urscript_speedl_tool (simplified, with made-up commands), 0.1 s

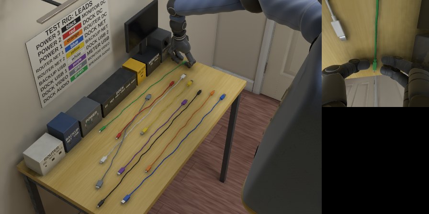R 118 1365 1744, 14 98 14, -70 -1 72, 25, tips 0 -24 159, 15 23 159, -15 23 160. Base. Camera 1370, 0 69 72, 100 0 0

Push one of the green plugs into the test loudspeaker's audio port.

speedl(in_tool([0.000, 0.000, 0.000, 0.00, 0.00, 0.00]), a=5)
rq_move(228)
set_thumb([0.000, 0.010, 0.000])
set_index([0.000, 0.000, 0.000])
set_middle([0.000, -0.010, 0.000])
set_base([0.000, 0.000, 0.00])
